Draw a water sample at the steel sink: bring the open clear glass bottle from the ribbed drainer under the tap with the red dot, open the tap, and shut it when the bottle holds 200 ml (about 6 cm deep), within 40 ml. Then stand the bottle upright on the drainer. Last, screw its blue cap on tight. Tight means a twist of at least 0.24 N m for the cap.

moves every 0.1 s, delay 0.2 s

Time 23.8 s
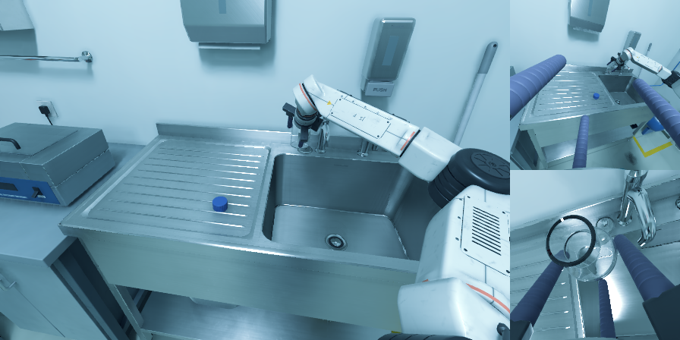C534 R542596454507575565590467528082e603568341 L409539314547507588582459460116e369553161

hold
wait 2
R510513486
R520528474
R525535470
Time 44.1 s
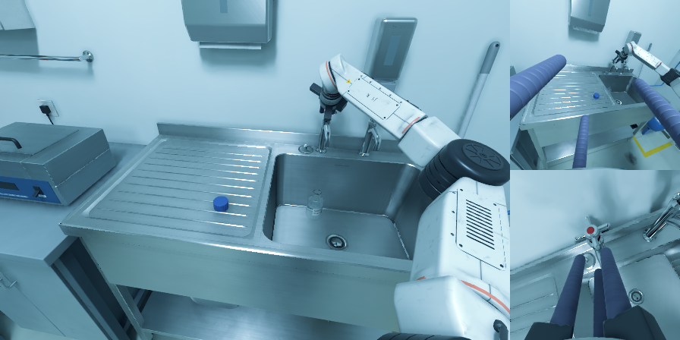C534 R568585467517573566593466514030e604567341 L410539314547507588582459460116e369553162

R496521455498493500500
R494522457498493501513
R495528464498494501500
R497535473498496500532
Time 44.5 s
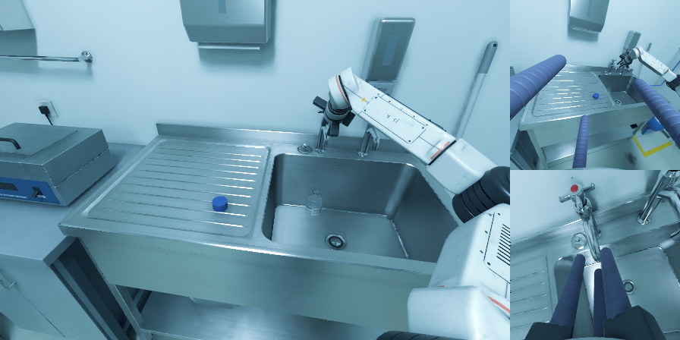C534 R567592448510574567591466524030e617577329 L409539314547507588582459460116e369553161

R499543483
R499547490499500500540e509506490
R499549493500500500540
R500550493500500500540
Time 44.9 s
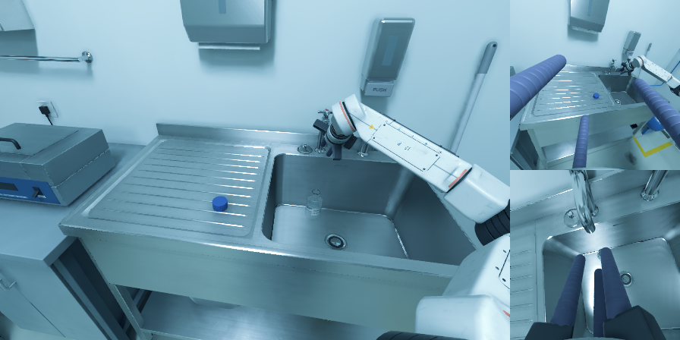C534 R565609439507575566590467528034e623582323 L409539314547507588582459460116e369553162

R500548494500499501532
R500547497500499501533
R501548502
R501547506500500500500
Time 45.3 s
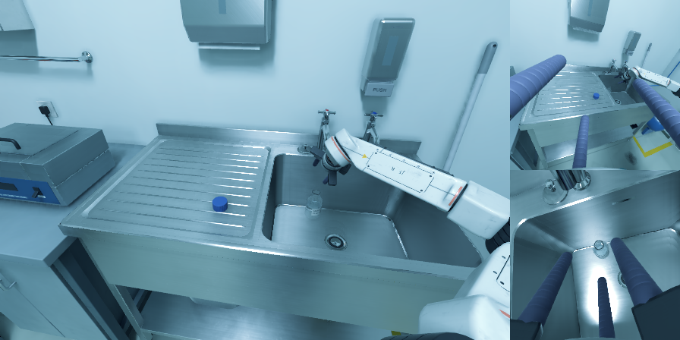C534 R565631437507575566590467529075e624585320 L409539314547507588582459460116e369553161

R501546510
R501545513
R502545515
R502542514
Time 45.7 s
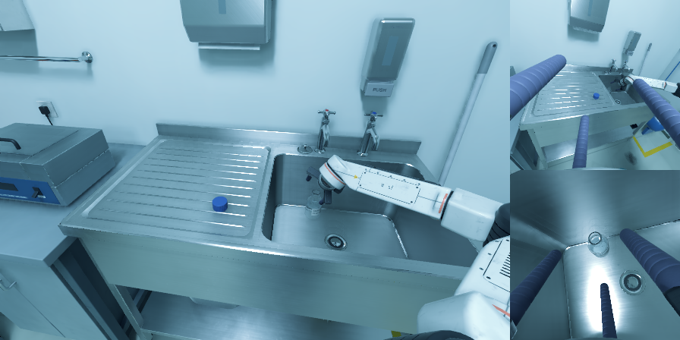C534 R566653441507575565590467529103e621583325 L409539314547507588582459460116e369553161

R501525508
hold
R500497499
hold
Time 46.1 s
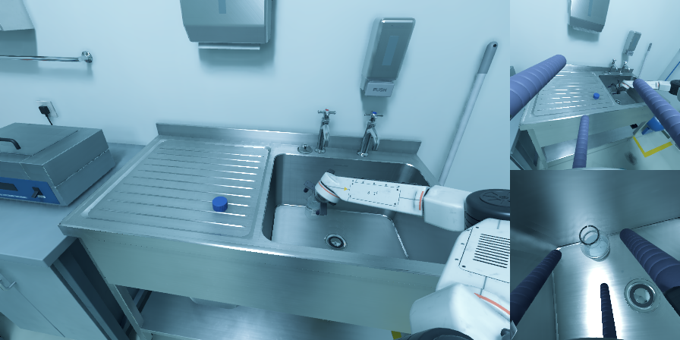C534 R566668445507575565590467529103e616582330 L409540314547507588582458460116e369553161

hold
hold
hold
R500498500
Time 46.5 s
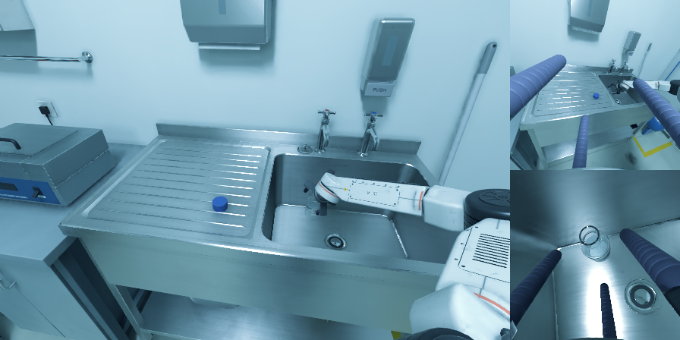C534 R566667446507575566590467529103e616582330 L409539314547507588582459460116e369553161

hold
hold
hold
R499512500
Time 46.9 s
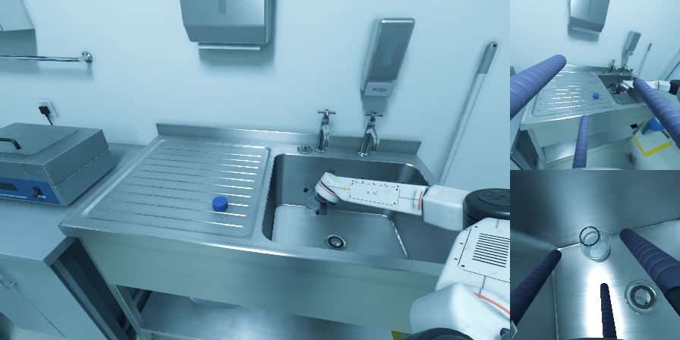C534 R566667446507575566590467529103e616582331 L409539314547507588582459460116e369553161

R499525502
R500530507
R501528512
R502525514
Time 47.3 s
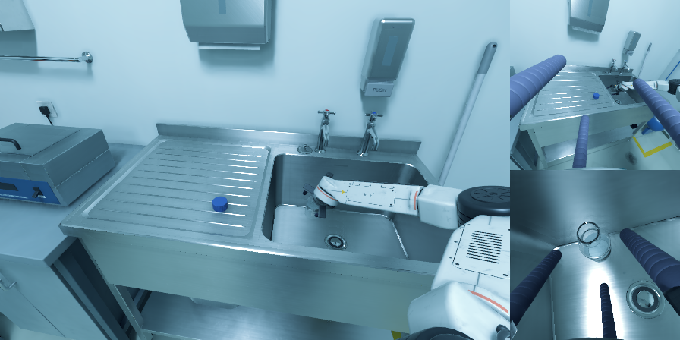C534 R566675447507575566590467529103e612582335 L409539314547507588582459460116e369553161

R502521514
R502517512e481507515
R501513510e486508510 L500499498
R500506505e492504505
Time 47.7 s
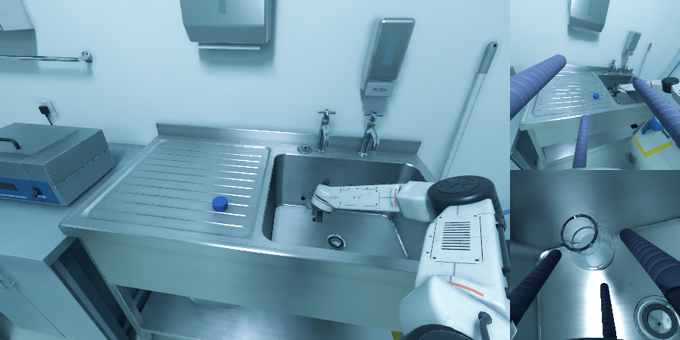C534 R567686454507575566590467529103e603583342 L409539314547507588582459460116e369553161

Re496500503
R500497499
R500498499500500500466
hold
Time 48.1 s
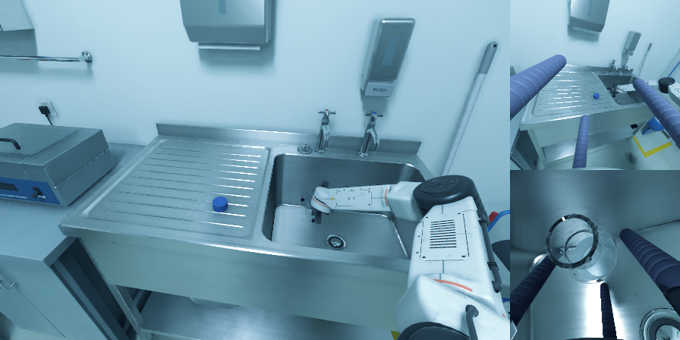C534 R567689456507575566590467529103e601584343 L409539314547507588582459460116e369553161

hold
hold
hold
hold
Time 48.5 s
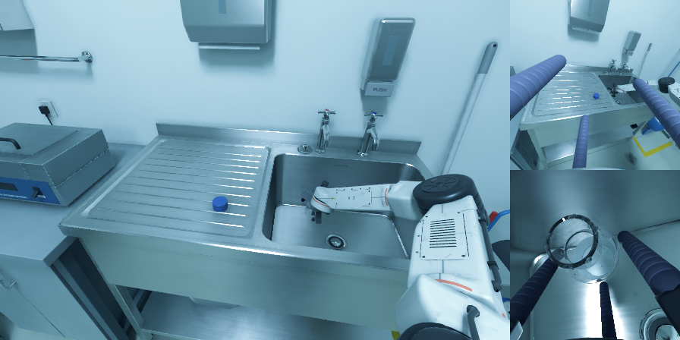C534 R567689456507575565590467529083e601584344 L409539314547507588582459460116e369553161

hold
hold
hold
hold
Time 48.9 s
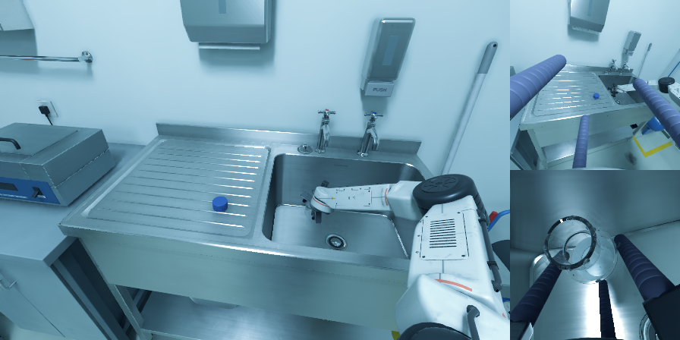C534 R567689456507575565590467529083e601584344 L409539314547507588582459460116e369553161

R500498498
hold
hold
hold
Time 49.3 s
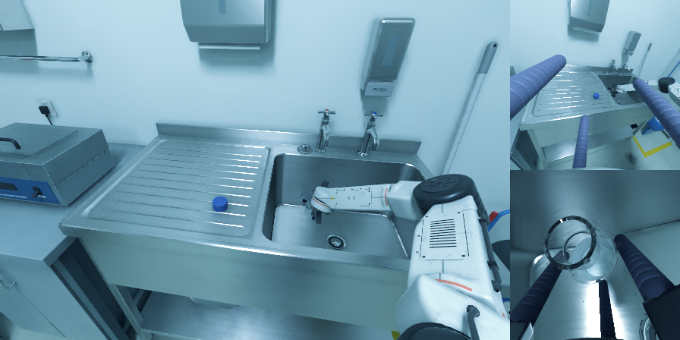C534 R567689456507575566590467529083e601584343 L409539314547507588582459460116e369553161

R500481498
R500464498
R500454495
R499452489
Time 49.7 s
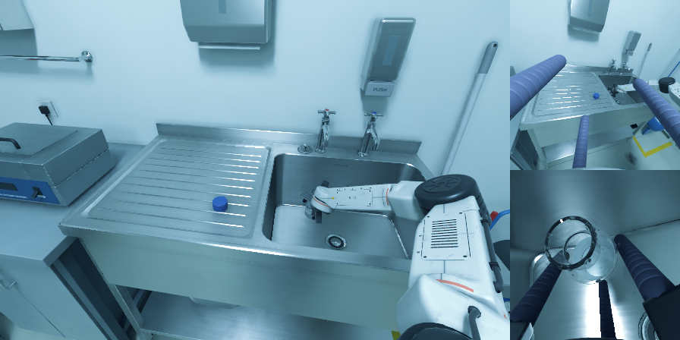C534 R567685455507576565590467529082e605582340 L409539314547507588582458460116e369553161

R498451482
R497451477
R496452474
R496451472
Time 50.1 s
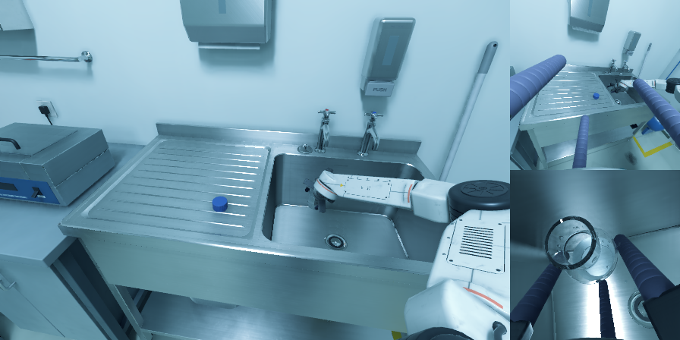C534 R567665449507576565590467529082e616581330 L409539314547507588582459460116e369553161

R497450473
R497449475
R497448478
R497447480
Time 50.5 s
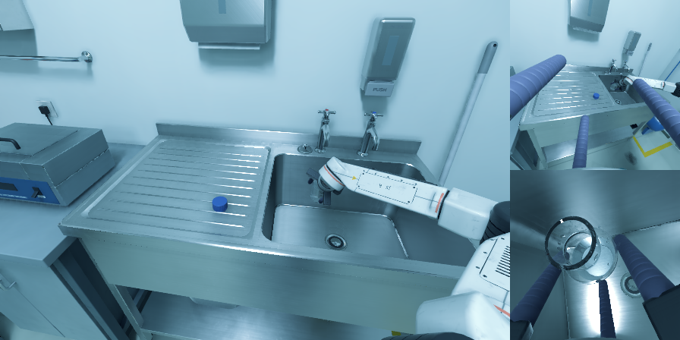C534 R566645438507575565590467529083e624586320 L409539314547507588582459460116e369553161

R498446483
R498445485e502495498 L500500498500500501500
R495446486 L500506501502502507500
R491450486501499500500 L501512504503505514500
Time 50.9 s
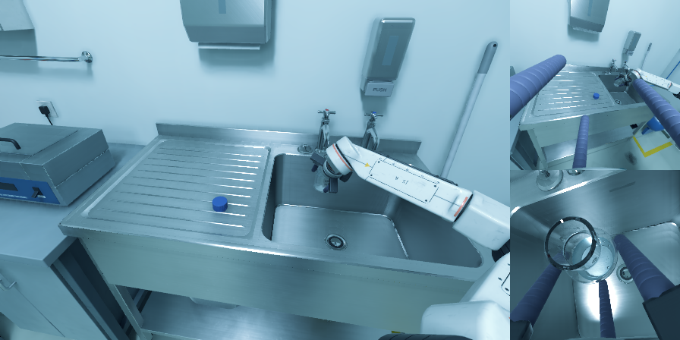C534 R565624430506576565590467529083e627586316 L409539314547507588582459460116e369553161

R484456488501498500500 L501516506503506517500
R477465489501496500500 L501516505504506518497
R468475489501494500500 L500515505504506517500
R460482489500493500500 L501516505503506517500
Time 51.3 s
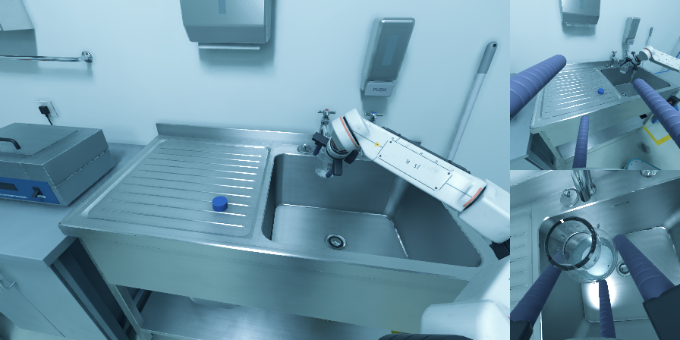C534 R560605425505576565589467531083e625584319 L410545317551514585585478453116e367552166

R452489489500492500500 L501516505503506517500
R447495489501491500500 L500516505504506517500
R446498490501490500500 L500516505504506517500
R446498490501490500500 L500515505503506517500
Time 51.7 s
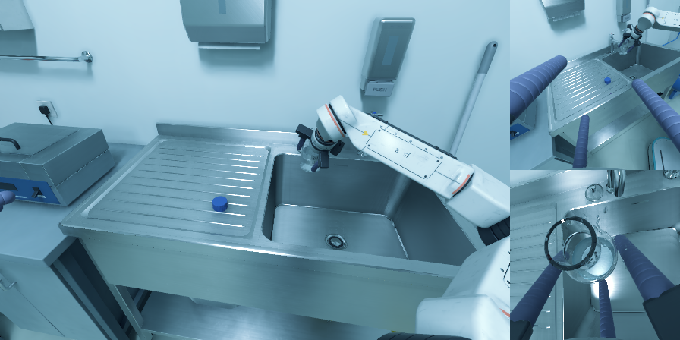C534 R541600420498576565585467541082e620579326 L410552320554523581583503444113e366550171

R446498489501490500500 L501515505503506517500
R446498489500490501500 L501515505503505518497
R446498489500490501500 L500516506504505518500e498496513
R447497489501490500500 L500516506504506517500
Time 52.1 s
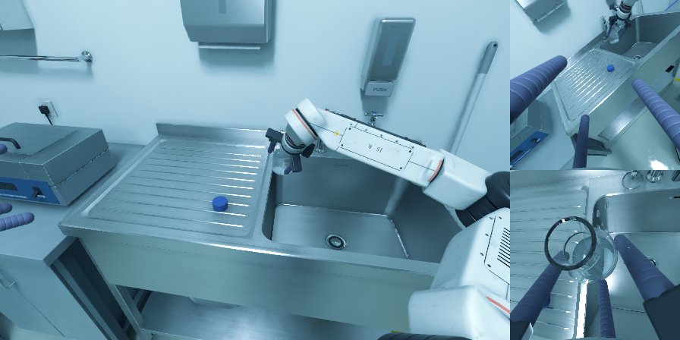C534 R518600416488575565578467553082e611572336 L410560323553534577573527438113e366547176

R446498489501490500500 L500516506503506517500
R446498490500490501500 L500515505503506517500
R446498490500490501500e468492520 L500515505504505517500
R446497489501490501500 L500515506504505517497
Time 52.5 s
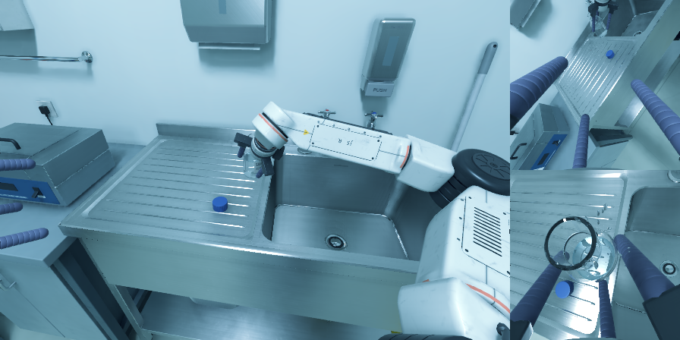C534 R494601412479576562569467564082e599566344 L410567326550544575557548434110e366545181

R447498489501491501500 L500515506503506517500
R446497489501490501500 L500515506503506518500
R446497490501490501500 L499515506503505518500
R447497490501490501500 L500514506504505517500
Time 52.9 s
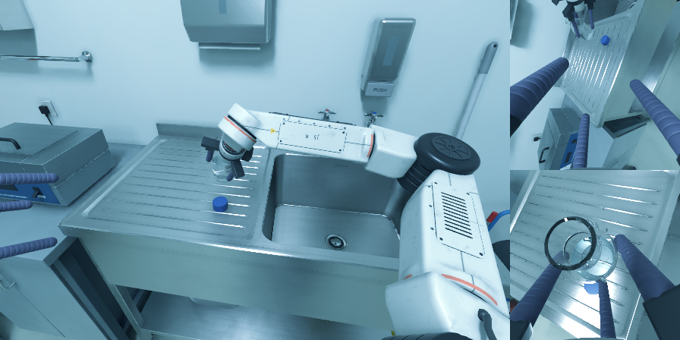C534 R470601407470576558560467573082e583562352 L410575329544552573536564432107e367542186

R447498489501490501500 L500514506504506517500e501496513
R447498489501491501500 L499515506503506517497e501496513
R452501491500492501500 L499515506503506517500e503493513
R459506492500492501500 L500515506504505517496e504491513
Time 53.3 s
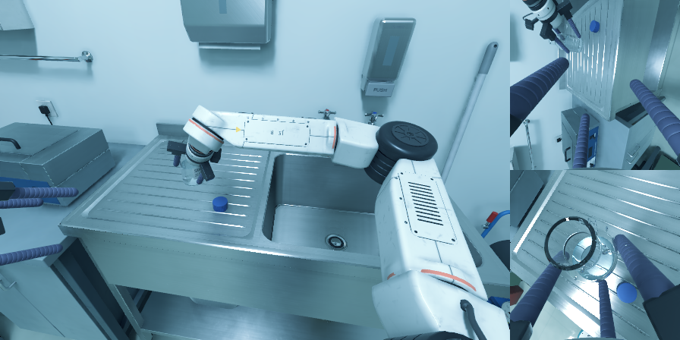C534 R446602403462576553548467581082e566559356 L410581333536559572512574434107e368539190

R472513494501494501500 L500514507504505518500e505490513
R485519497501497501500 L501513506503505517500
R495524499 L501507503502503510500
R499526500
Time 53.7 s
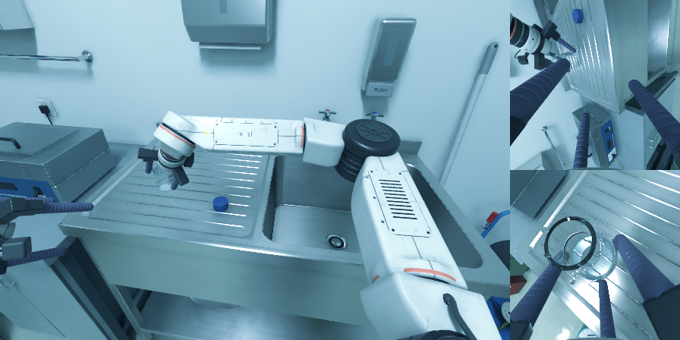C534 R431607400457576549540467586082e556562358 L409588336526564573486577438103e370534195

R501523499
R501517498 L500499499500500500500
R501508498 L501499499
hold
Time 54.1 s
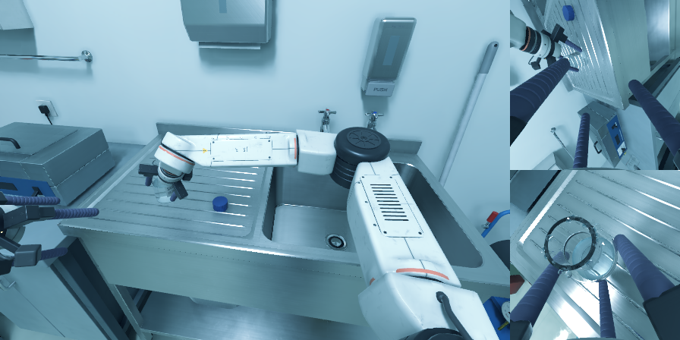C534 R430618400456575549540467586082e556566359 L409590337523564573480577439103e370534195

R501500499500500500500
hold
hold
hold
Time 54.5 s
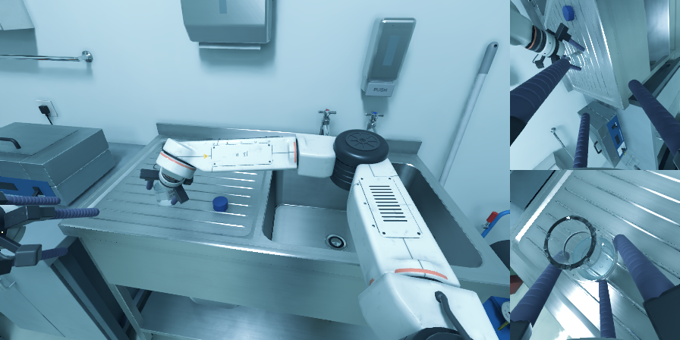C534 R429619400456575549539467586083e556566359 L409590337523564573480577439103e370534196

L501498499
L501498498
hold
hold
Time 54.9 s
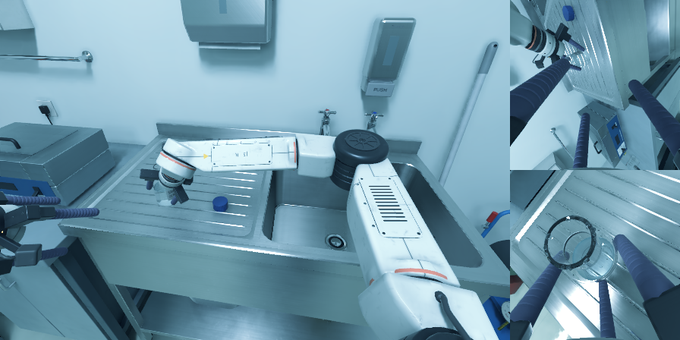C534 R429619400456575549539467586083e556566359 L409589337523564573480577439103e370534196

hold
R501499500
R501499500500500500518
hold
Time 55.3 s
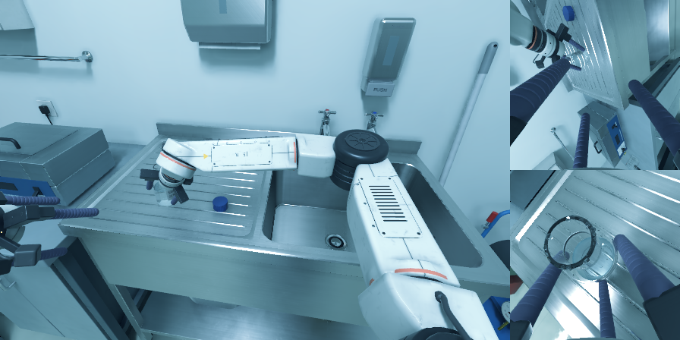C534 R429619400456575549539467586082e556566359 L409589337523564573480577439103e370534196

hold
hold
R502496498
R507487492
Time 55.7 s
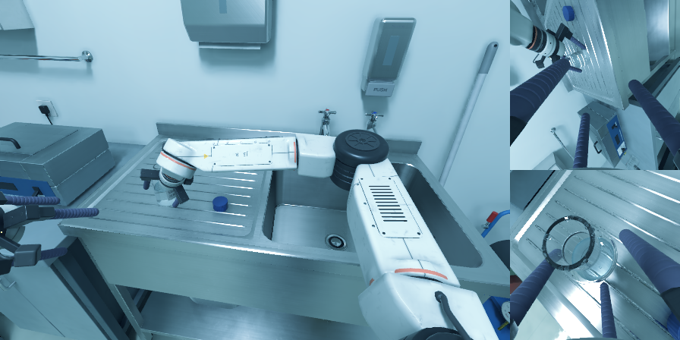C534 R430620400456575549539467586101e556566359 L409589336523564573480577439103e370534195

R512479486e511494498
R513479486500499499500e511495498
R512484489499497498497
R513489492499494496500
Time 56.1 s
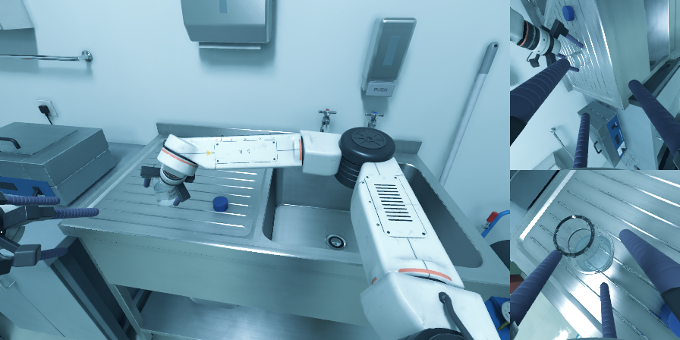C534 R433614396456575549539467586101e560564358 L409589336523564573480577439103e370534195

R514492493498492494500
R517494495497489493500
R518496496497486491495
R519499497497485490500
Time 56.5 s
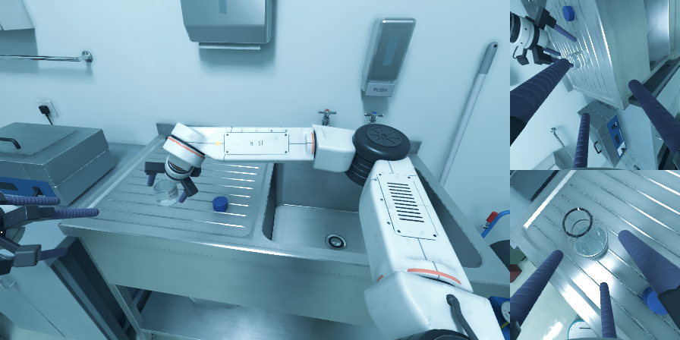C534 R439609393457579543528466590098e566562357 L409590337524564573480577439103e370534195

R518500498497485489500
R517501499497485490500
R517500499497486490495 L501500503
R518501499497486490500 L507506520
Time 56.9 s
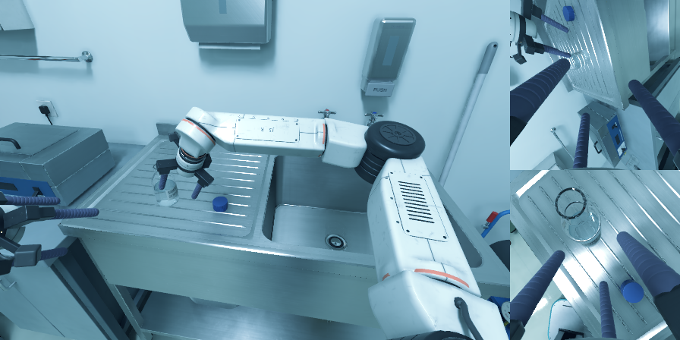C534 R447609393461587530502468595093e569560356 L409590337523564573480577439103e370534195

R517501499497486490500 L514513538
R518502501497486490500 L517517547e510496555
R518502500497486490495 L517517548e511502555
R517500499497486490500 L516516546
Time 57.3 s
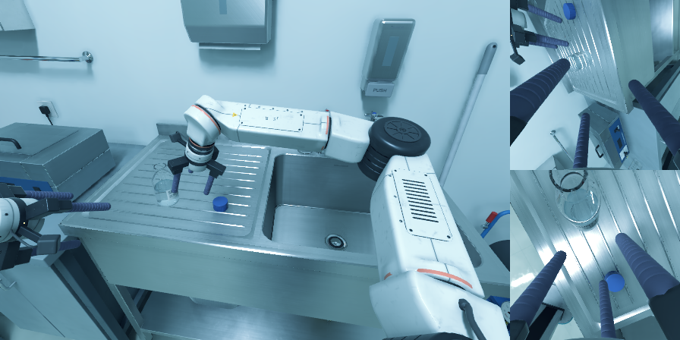C534 R454610393469593519477473594088e569557356 L413594348524565573480576438103e373531212

R517499498497486490500 L516515545
R517500499497486490500 L516515546
R517500499498486491495 L515515544e515517547
R518500500498486490500 L509509527
